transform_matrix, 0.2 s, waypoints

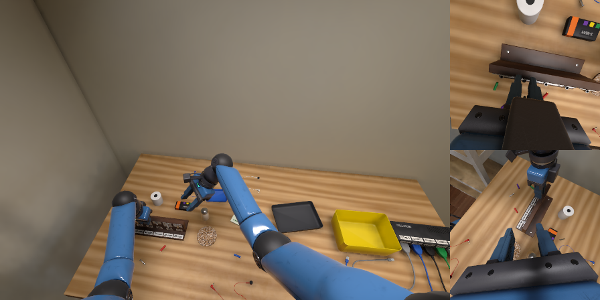R 572 73 235, -12 62 -78, 91 38 16, 44. L 591 271 99, 18 -3 -98, -25 -97 -1, 17. Base. Camera 111 -11 973, 70 -9 -71, -13 -99 0
right matrix: -0.396 0.911 -0.117 0.572 0.691 0.379 0.616 0.073 0.605 0.163 -0.779 0.235; gripper: 0.044
left matrix: 0.951 -0.251 0.181 0.591 -0.250 -0.968 -0.034 0.271 0.184 -0.013 -0.983 0.099; gripper: 0.017
base: 0.000 0.000 0.000

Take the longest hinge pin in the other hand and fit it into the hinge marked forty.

right matrix: -0.396 0.911 -0.117 0.572 0.691 0.379 0.615 0.073 0.605 0.163 -0.780 0.235
left matrix: 0.951 -0.251 0.182 0.591 -0.249 -0.968 -0.034 0.271 0.184 -0.013 -0.983 0.117; gripper: 0.024
